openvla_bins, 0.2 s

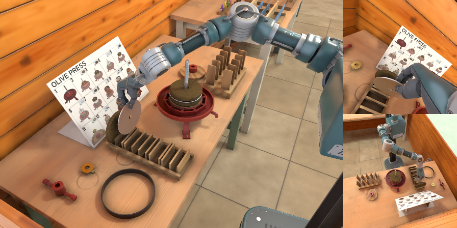R -150 -31 990, -3 78 63, -85 -35 39, 0, tips 15 42 124, 24 54 125, 6 54 125, -10 41 58, -21 40 52. Base. Camera 838, 1 -75 -67

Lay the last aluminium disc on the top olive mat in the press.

138 114 131 110 135 145 0 128 128 128 128 128 128 128 128 128 128 128 128 128 128 128 128 128 128
